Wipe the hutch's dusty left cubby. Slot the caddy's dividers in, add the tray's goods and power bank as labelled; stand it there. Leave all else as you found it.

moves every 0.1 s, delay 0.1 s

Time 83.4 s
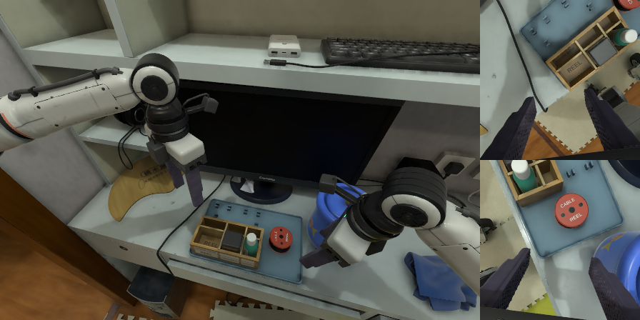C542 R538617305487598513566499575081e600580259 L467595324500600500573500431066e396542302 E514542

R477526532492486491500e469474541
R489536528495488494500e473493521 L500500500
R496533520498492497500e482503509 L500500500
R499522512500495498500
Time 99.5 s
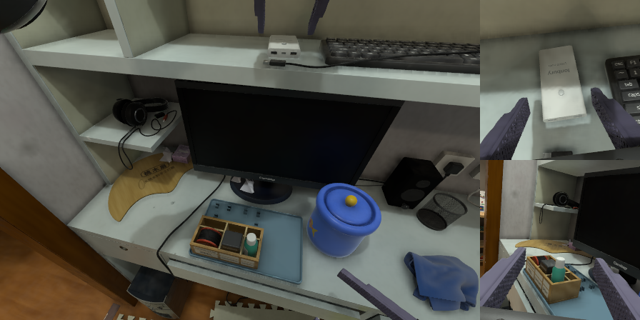C542 R539605275427500569569500573093e631556192 L521518367510571570599499486084e446497303 E514542

L504517518
L502515514
L501512509
L501509506
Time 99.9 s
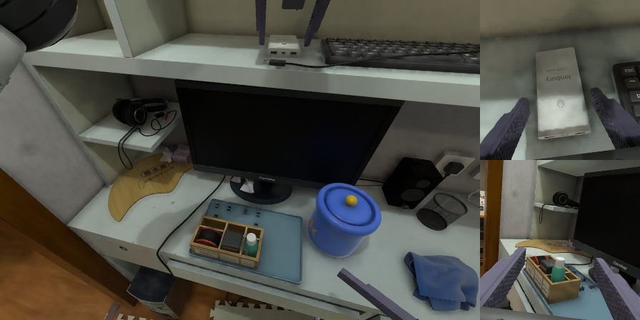C542 R539605275427500569569500573093e631556192 L522526374510571570599500486084e448502305 E514542

L501505504
hold
hold
L500499499500500500460
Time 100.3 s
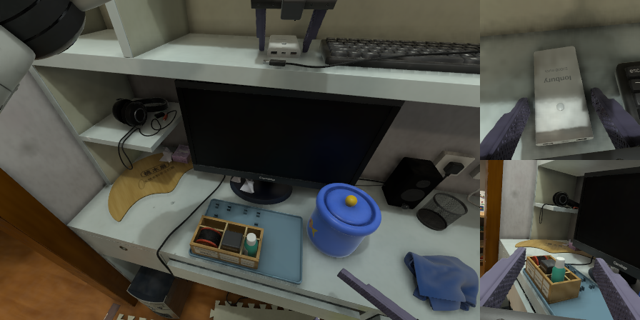C542 R539605275427500569569500573093e631556192 L522527375510571570599500486084e448502306 E514542

L500500500500500500460
L500500500500500500460
hold
L500500500500500500460
L500500500500500500490
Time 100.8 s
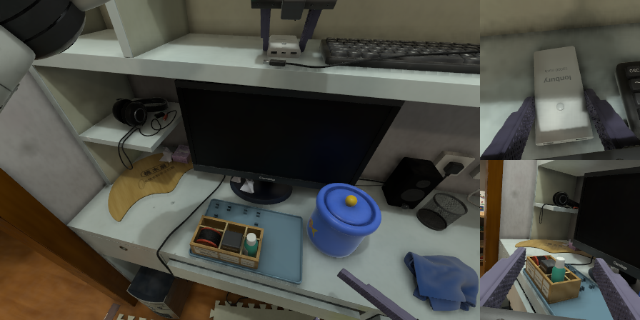C542 R539605275427500569569500573093e631556192 L522527375510571570599500486067e448502306 E514542

L500499500500500500490
L500495500500500500490
L500489500
L500480499
L500474499
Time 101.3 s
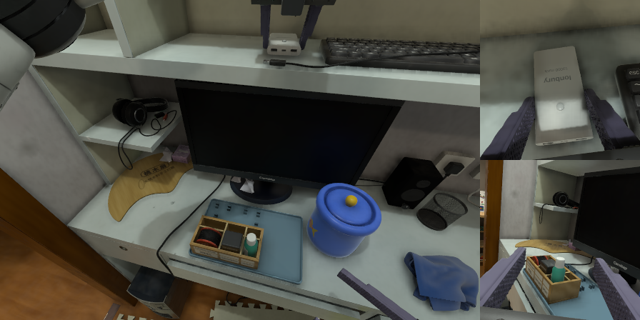C542 R539605275427500569569500573093e631556191 L522525375510571569599500486067e449501304 E514542

L500478499
L500486500
L500493500
L500497500
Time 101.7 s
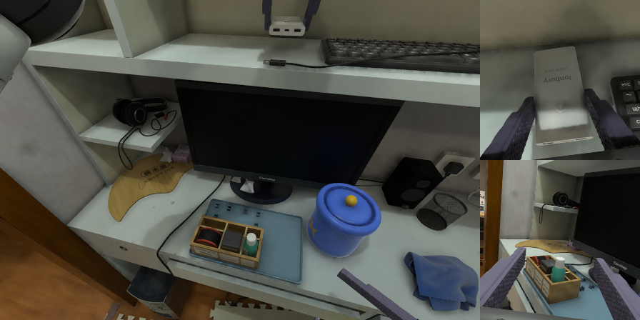C542 R539605275427500569569500573093e631556192 L522517375510571570599500486067e452498303 E514542

L500499500501500500500
hold
hold
B499500500
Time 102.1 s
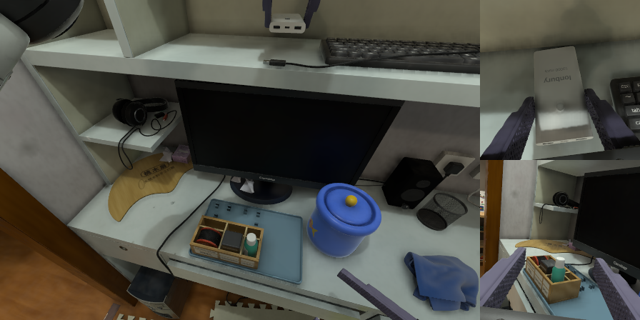C542 R539605275427500569569500573093e631556192 L522516375510571570599500486067e451498303 E514542

B490500500
B476500500
B463500500
B460500499
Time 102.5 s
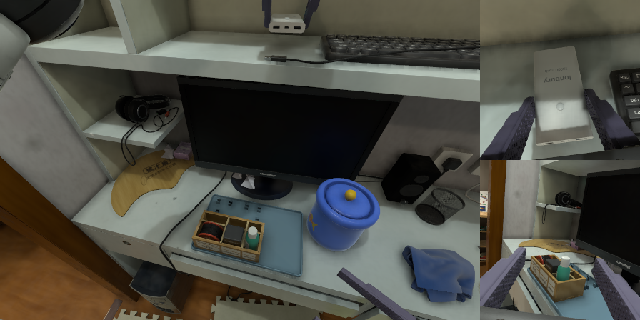C542 R539605275427500569569500573093e631556191 L522517375510571570599500486067e451498302 E514542

B468500499
B484500500
hold
hold
